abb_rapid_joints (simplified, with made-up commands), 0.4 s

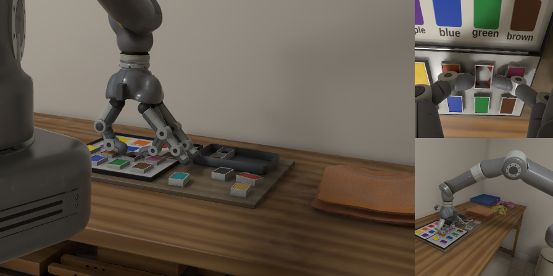R joints -44 64 -27 62 7 71 70, 674 354 28, 0 -2 -100, 31 -95 2, 26, tips 0 -26 158, 30 122 159, 0 23 160, -30 125 157. Torso joints 745. Camera -237 -502 374, 78 58 -24, 60 -80 6
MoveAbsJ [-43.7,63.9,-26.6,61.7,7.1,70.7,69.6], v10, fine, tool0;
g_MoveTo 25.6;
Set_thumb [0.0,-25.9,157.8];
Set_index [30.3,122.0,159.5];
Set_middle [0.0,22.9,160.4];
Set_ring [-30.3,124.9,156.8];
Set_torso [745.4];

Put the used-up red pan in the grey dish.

MoveAbsJ [-43.6,64.1,-26.6,61.4,7.0,70.9,69.6], v10, fine, tool0;
g_MoveTo 5.0;
Set_thumb [0.0,-22.6,156.8];
Set_index [30.3,122.5,159.4];
Set_middle [0.0,15.9,158.4];
Set_ring [-30.3,122.4,159.3];
